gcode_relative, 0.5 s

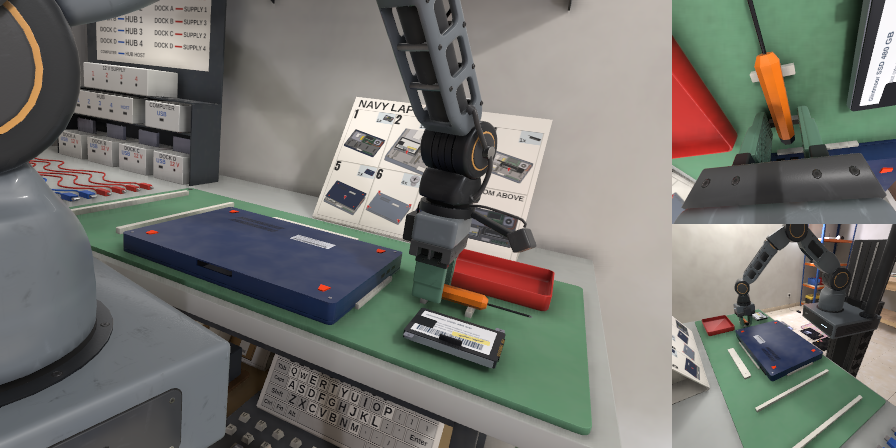R 537 -89 29, 0 0 -100, -98 -18 0, 34. Base. Camera -5 -317 257, 77 57 -27, 62 -78 12

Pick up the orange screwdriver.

G91 G1 X0.0 Y0.0 Z0.3 A0.0 B0.0 C0.0 S24.5
